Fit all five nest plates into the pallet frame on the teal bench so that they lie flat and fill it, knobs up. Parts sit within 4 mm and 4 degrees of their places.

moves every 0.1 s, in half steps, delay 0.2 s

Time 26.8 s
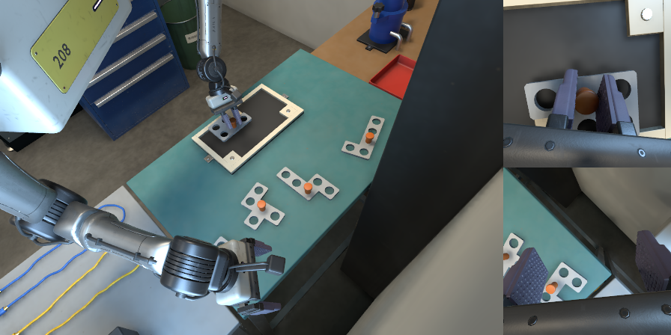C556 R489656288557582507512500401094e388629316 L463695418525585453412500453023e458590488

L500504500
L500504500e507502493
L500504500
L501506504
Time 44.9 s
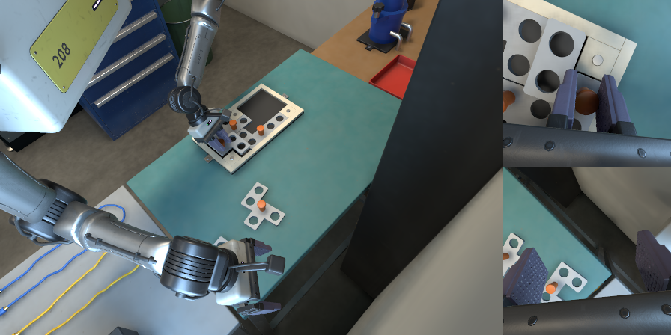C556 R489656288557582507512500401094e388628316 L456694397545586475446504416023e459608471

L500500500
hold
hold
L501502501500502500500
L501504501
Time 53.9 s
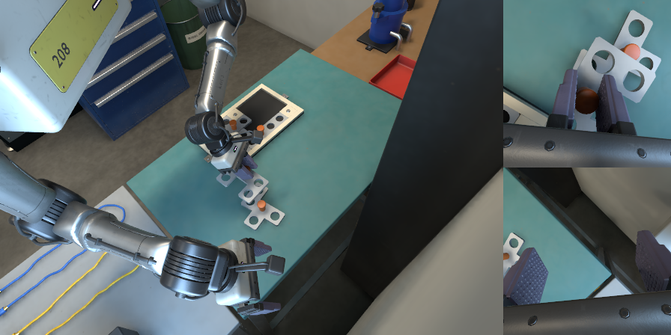C556 R489656288557582507512500401094e388628316 L477685369548586482467499406023e467616452

L525500608500502500500
L524500607501504501500
L524500607
L524500607499504501500
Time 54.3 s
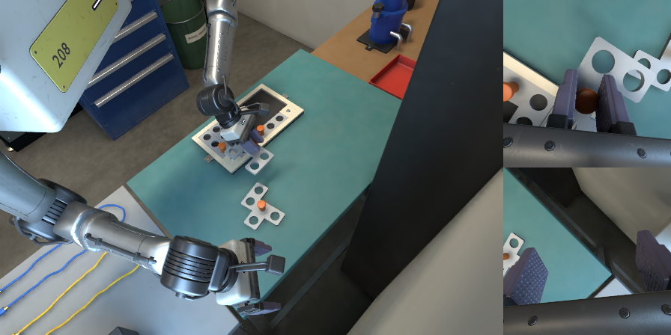C556 R489656288557582507512500401094e388628316 L482685391548586481465499406023e466605470

L524500607499504501500
L525500608
L526500605501502501500
L526500605501504501500
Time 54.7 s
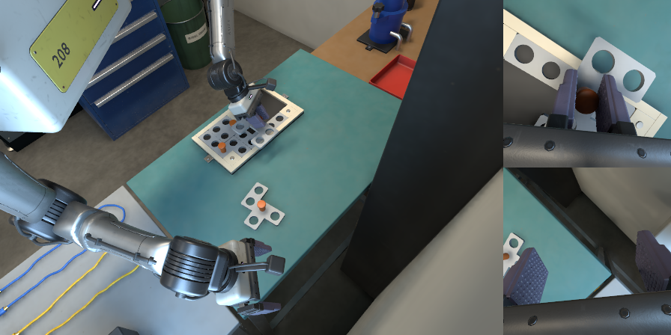C556 R489656288557582507512500401094e388628316 L486685413546586479462498408023e463592484

L526500605
L522502595500502500500
L516508581499502501500
L511516558
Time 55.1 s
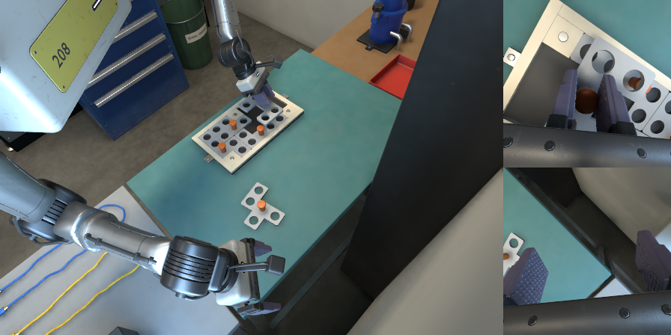C556 R489656288557582507512500401094e388628316 L491685435545587479460498408023e459581493

L507522540
L504524516
L501524504
L500522500e507516490
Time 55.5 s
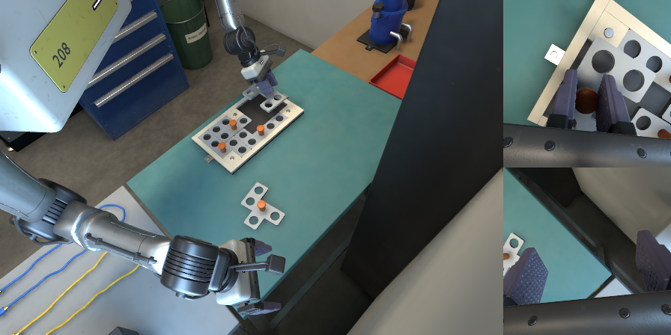C556 R489656288557582507512500401094e388628316 L494688448544587477459497409023e456578496

L500518500
L501512499
L500508500
hold
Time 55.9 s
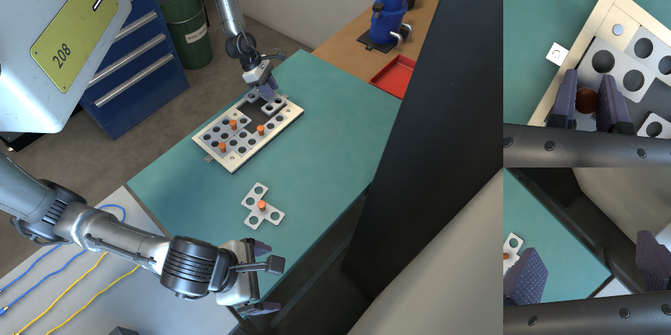C556 R489656288557582507512500401094e388629316 L494693449545587477459497409023e457581494

L500500500500502500500
L500498500
hold
hold
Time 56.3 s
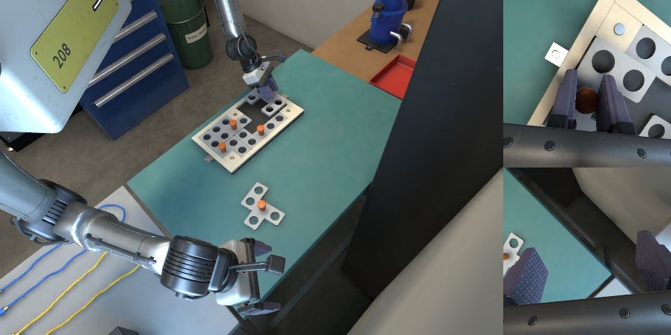C556 R489656288557582507512500401094e388629316 L494694448544587477459497409023e457582493

L501500501
L501502501
L501504501501500501500
L500504500
L500504500
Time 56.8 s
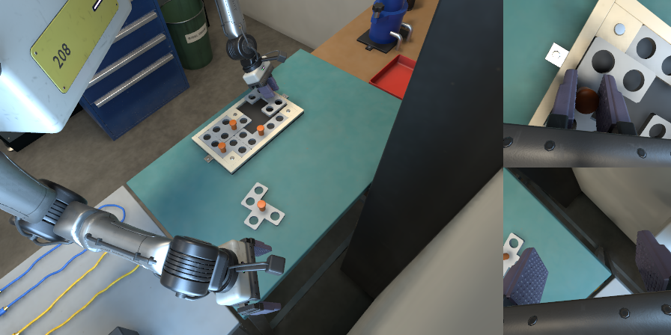C556 R489656288557582507512500401094e388629316 L494694449544587477458497409023e457582493

L497506500
L499504499
L503504497
hold
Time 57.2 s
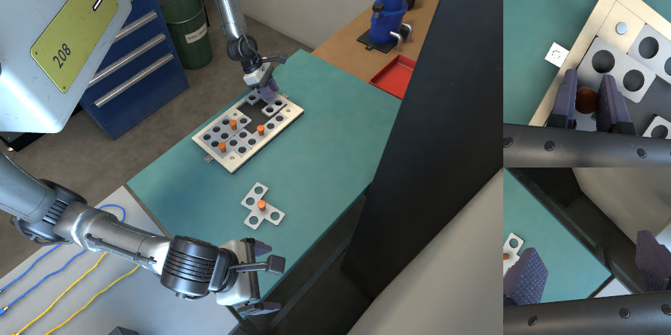C556 R489656288557582507512500401094e388629316 L494695449544587478458498409023e457583493

L500504500
L500504500
L500504500
L500504500
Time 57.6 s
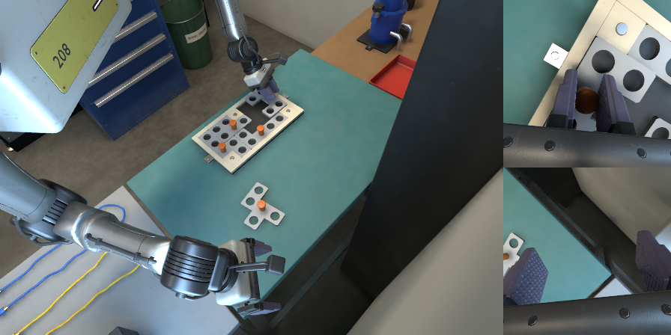C556 R489656288557582507512500401094e388629316 L494696448544587478458498409023e458583492

hold
L501502501500500497500
L501502501499500493500
L501504501499500493500
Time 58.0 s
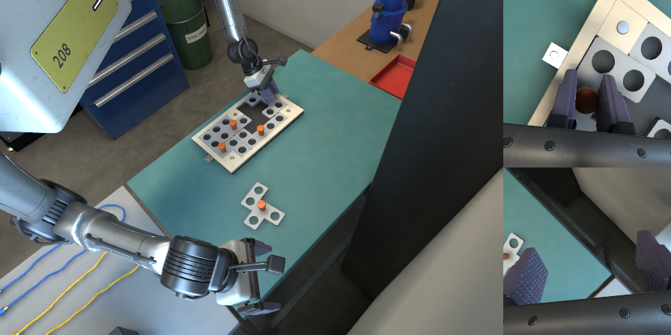C556 R489656288557582507512500401094e388629316 L494697448544587478458498409023e457584492

L501504501500500494500
hold
hold
hold
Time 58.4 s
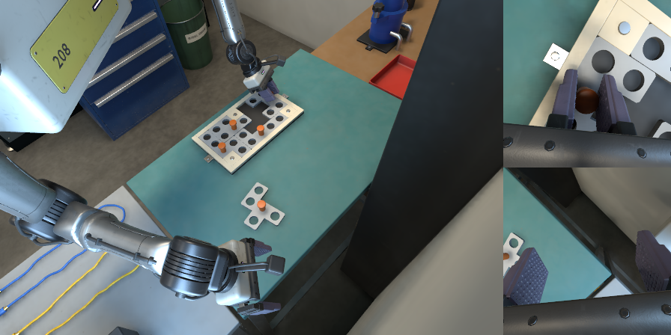C556 R489656288557582507512500401094e388629316 L494698449547585477458499409023e455586492

L501500501500500500517
hold
hold
hold
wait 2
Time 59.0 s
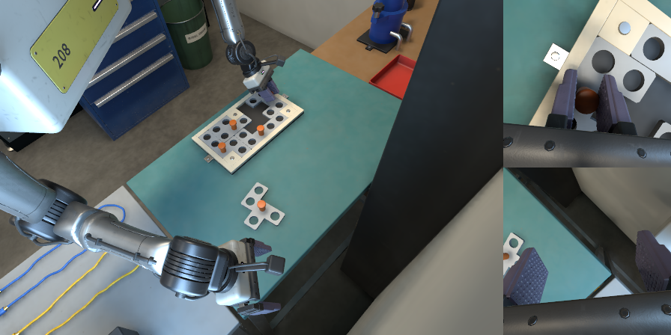C556 R489656288557582507512500401094e388629316 L494698449548585477458499409028e455586492

L499490499
L500468500
L500446494500502500500
L499432482500506500500
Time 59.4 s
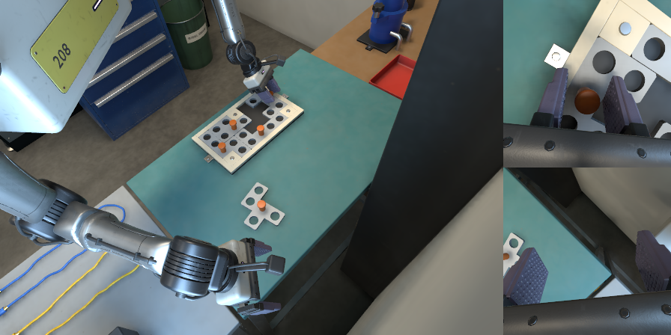C556 R489656288557582507512500401094e388629316 L494697449548585477458499409040e455585492

L494432456500512500500
L493438432500520500500
L491454412500526500500
L489470398500530500500
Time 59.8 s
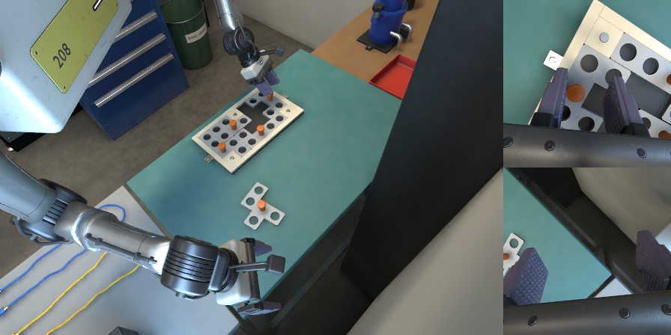C556 R489656288557582507512500401094e388629316 L494685445547585476455500411040e457576496

L486484389499532499500
L486494386499534499500
L485500388500534500500
L486500389500534500500
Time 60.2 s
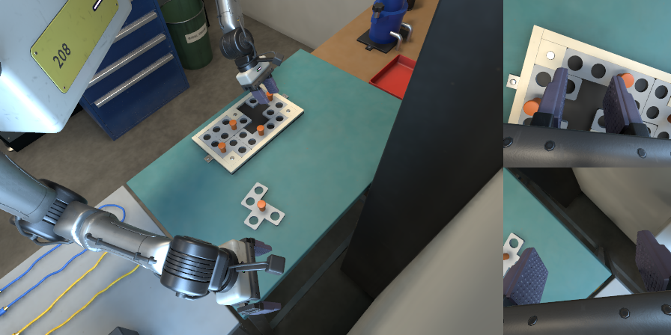C556 R489656288557582507512500401094e388629316 L492678425541585467438500422040e463577493

L486500389500534500500
L486500389500532500500
L485502388499532501500
L486508389500534500500
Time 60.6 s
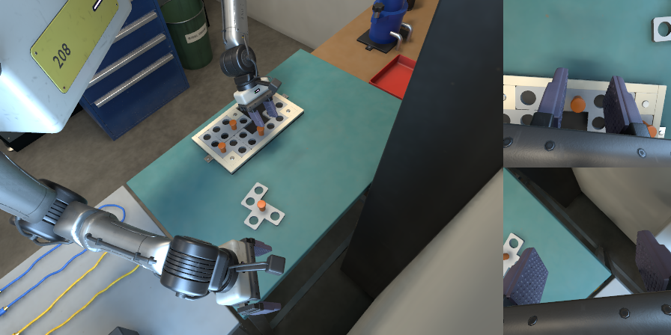C556 R489656288557582507512500401094e388629316 L489678402532585458421500439040e474585483

L486516392500534500500
L484524391500532500500
L484530391500532500500
L484532391500534500500
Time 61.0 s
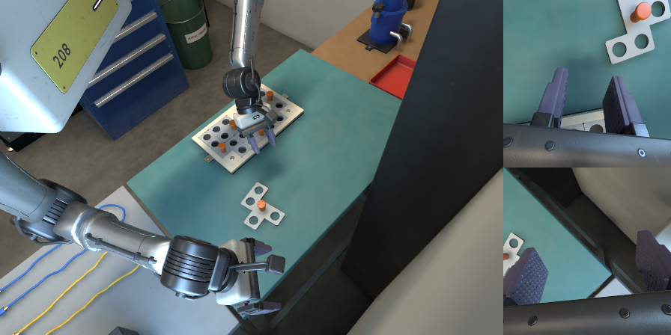C556 R489656288557582507512500401094e388629316 L487679379522585451408500460040e487592466

L487528396500532500500
L488524409501528501500
L489518430501520501500
L493512452500514500500
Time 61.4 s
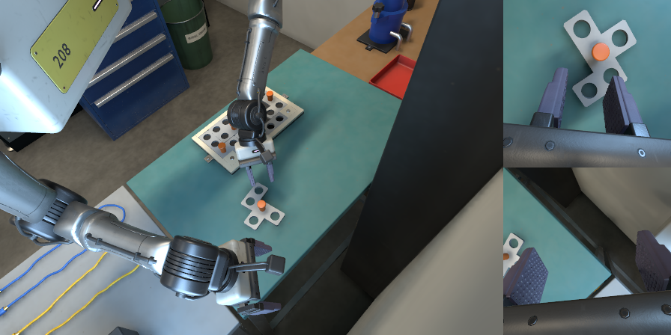C556 R489656288557582507512500401094e388629316 L484686356510585448402500482040e497597443

L495508474500508500500
hold
hold
hold
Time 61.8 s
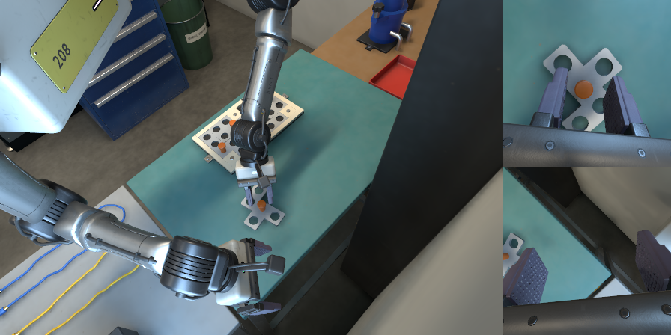C556 R489656288557582507512500401094e388629316 L483689345504585447400500493040e501597429

L500500500
L500508500
L500524500
L497538500
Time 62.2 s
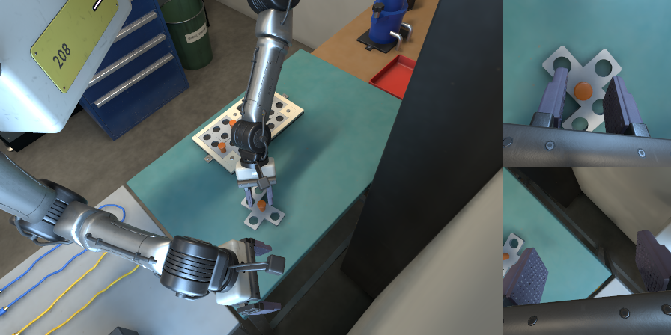C556 R489656288557582507512500401094e388629316 L483689345503585447400500494040e501597429

L497546500
L500542500
L500532500
L500520500
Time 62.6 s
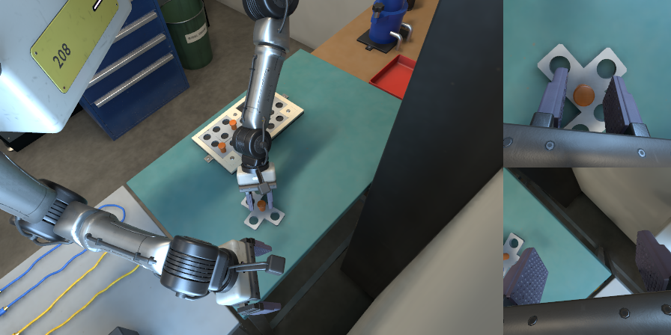C556 R489656288557582507512500401094e388629316 L483696345503585447400500494040e498601427

hold
hold
hold
L501500501500502500460
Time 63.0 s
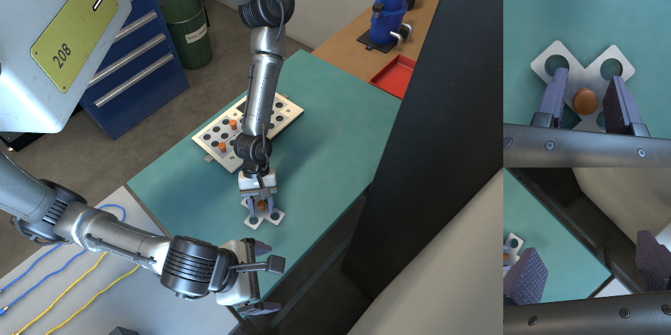C556 R489656288557582507512500401094e388629316 L483700345503585447400500494040e496604426

hold
L500500500500500500500
hold
L500500500
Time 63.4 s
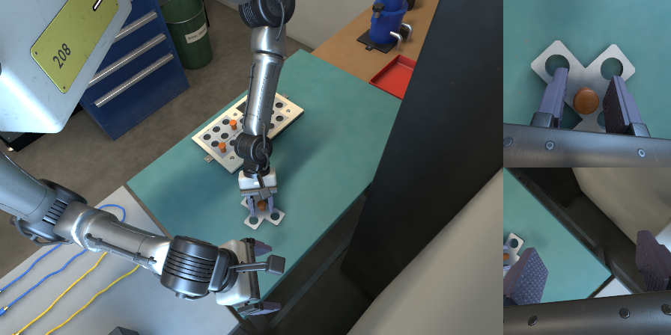C556 R489656288557582507512500401094e388629316 L483700345503585447400500494040e496604426

hold
hold
hold
hold
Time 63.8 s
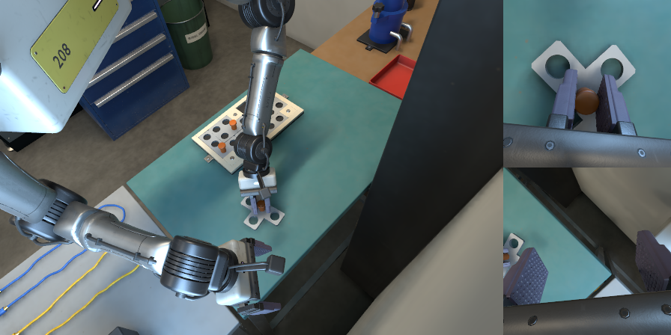C556 R489656288557582507512500401094e388629316 L483700345503585447400500494023e496604426

hold
L500484500
L500466500
L501452504500496500500
L501448513500488500500
L501450521499480501500
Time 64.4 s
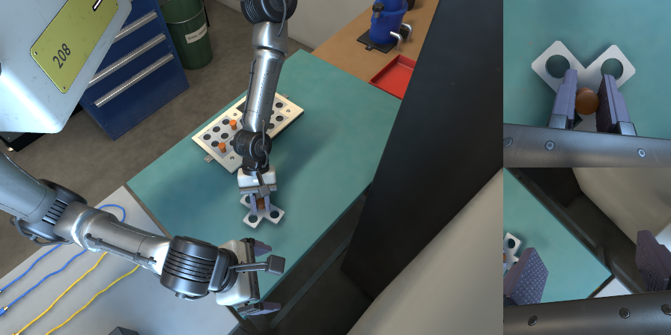C556 R489656288557582507512500401094e388629316 L483696345503585447400500494023e497602427

L501458530499472501500
L502472537500466500500
L500484541500460500500
L502492542499458501500
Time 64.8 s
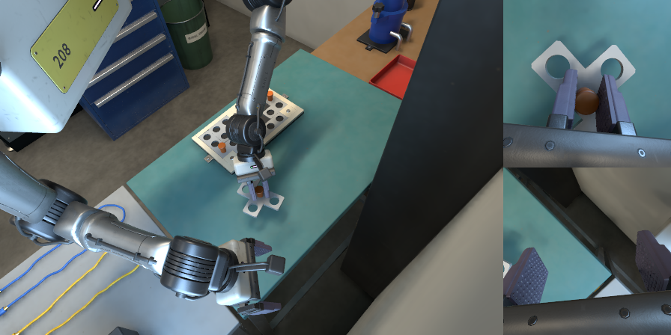C556 R489656288557582507512500401094e388629316 L483686350511585448402500478023e497599436

L502498542499458501500
L503500544499460499500
L500500544499460499500
L499500545500460500500
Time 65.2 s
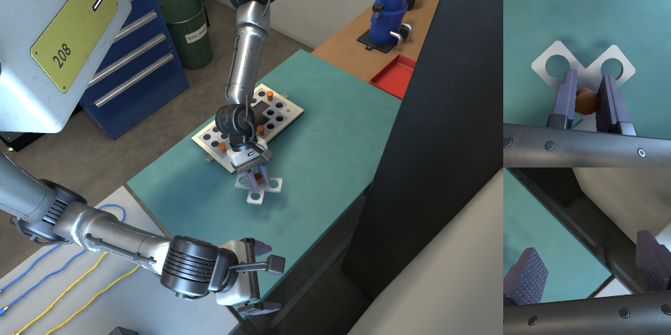C556 R489656288557582507512500401094e388629316 L483685359525585453413499451023e488604448

L500500544500458500500
L502500545500458500500
L500500544499460499500
L502500545499460499500
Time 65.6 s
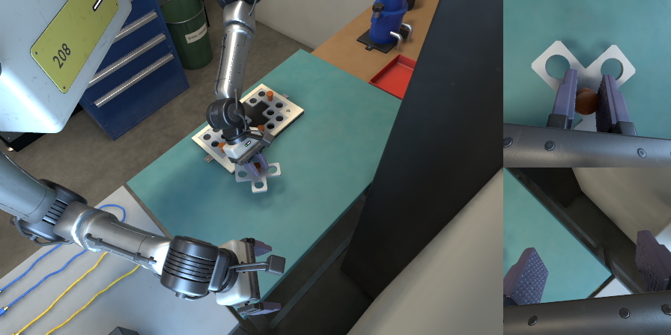C556 R489656288557582507512500401094e388629316 L483685368538584462431499427023e479607456

L500500544500460500500
L499500545500460500500
L499498545500458500500
L500500547500458500500
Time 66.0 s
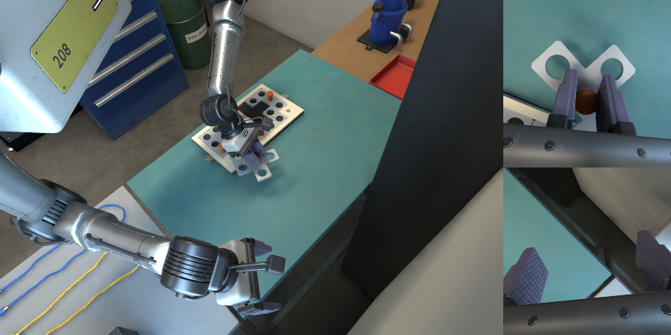C556 R489656288557582507512500401094e388629316 L483685377548584475455499411023e471609461

L500500547499460499500
L499500545499460499500
L497498547500460500500
L499498545500458500500
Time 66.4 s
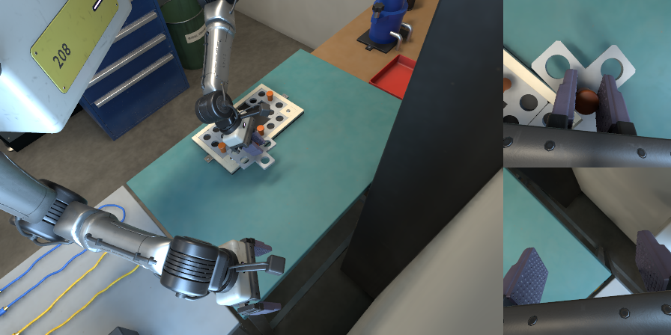C556 R489656288557582507512500401094e388629316 L483685387554584489483498402023e464610465

L499500545501458499500
L496500545501460499500
L496500545500460500500
L497500547500460500500
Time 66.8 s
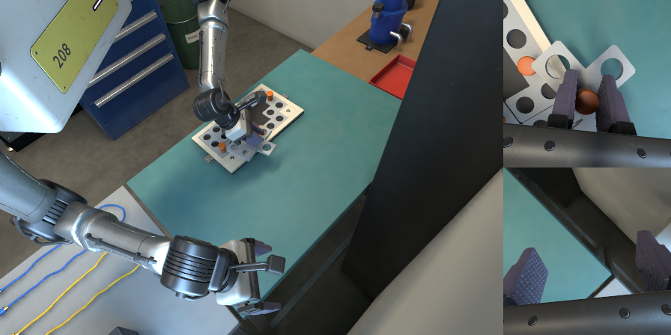C556 R489656288557582507512500401094e388629316 L482685396555584505512498401023e458611467

L497500547499458499500
L497500547500458497500
L496498545501460499500
L496498545500460500500
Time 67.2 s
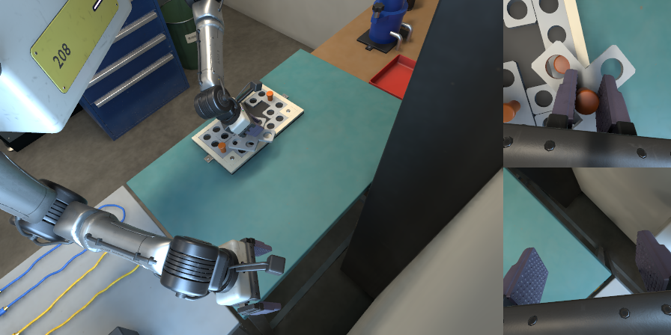C556 R489656288557582507512500401094e388629316 L481685406551583520541497409023e454611470

L496498545500460500500
L495500547500458500500
L496500545501458499500
L495500544501460499500
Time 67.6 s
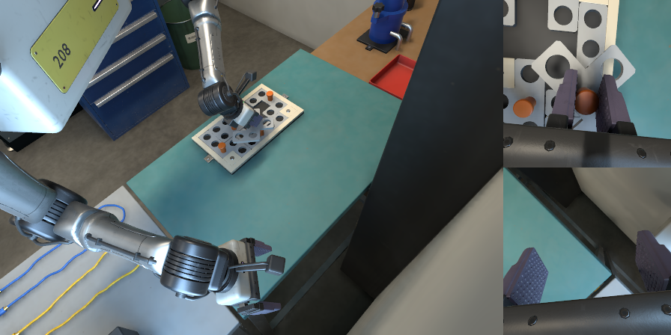C556 R489656288557582507512500401094e388629316 L480685415544583535565497424023e450611472

L493500545500460500500
L493498545500460500500
L495498544500460500500
L495498544501460499500
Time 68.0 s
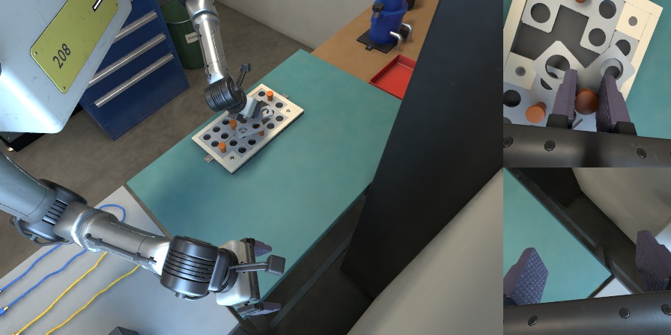C556 R489656288557582507512500401094e388629316 L479685425532583546584497447023e446610474

L495500544501460499500
L493500539501464499500
L495500532500468500500
L497502523500476500500
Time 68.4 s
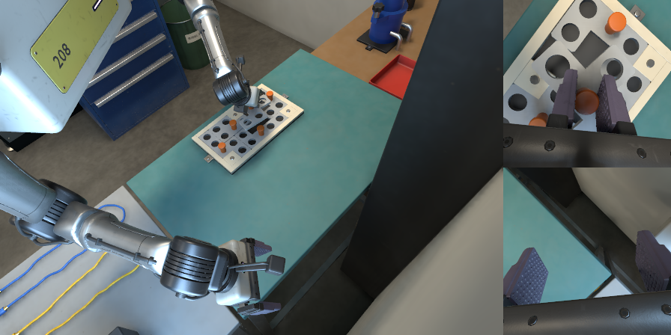C556 R489656288557582507512500401094e388629316 L477685434518582554596497472023e444609476

L498508516500486500500
L500516506500494500500
L499522501
L500524497
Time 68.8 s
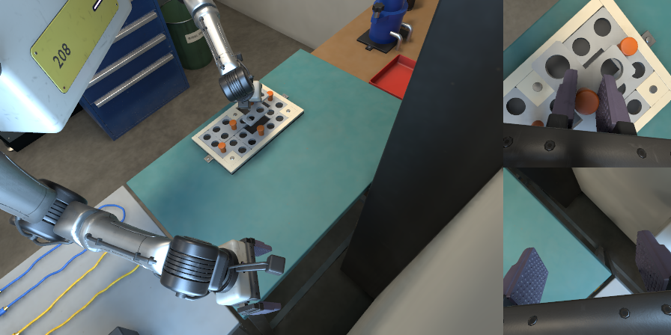C556 R489656288557582507512500401094e388629316 L477686438510582556599497487023e442608477

L500524500
L500520500e506504492
L500516500
L503512500
